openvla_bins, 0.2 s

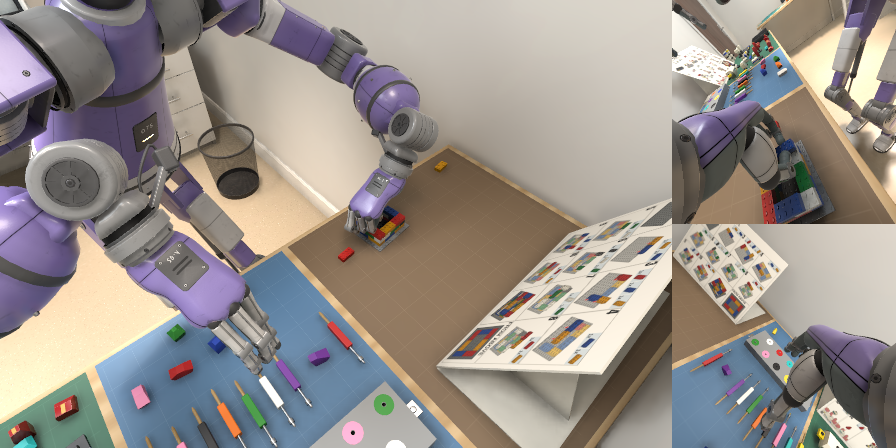R -125 116 479, 4 66 75, 85 37 -37, 96, tips 15 -12 123, 21 106 124, 4 106 125, -13 107 122. L 62 8 839, 3 66 75, 71 -54 45, 4, tips 19 -33 106, 19 -59 108, 7 -45 63, -10 -43 55. Base. Camera 655, -4 -66 -75

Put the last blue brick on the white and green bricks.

128 128 128 128 128 128 255 128 128 128 128 128 128 128 128 128 128 128 128 128 126 126 128 128 128 0 128 128 128 128 128 128 128 128 128 128 128 128 128 128 128
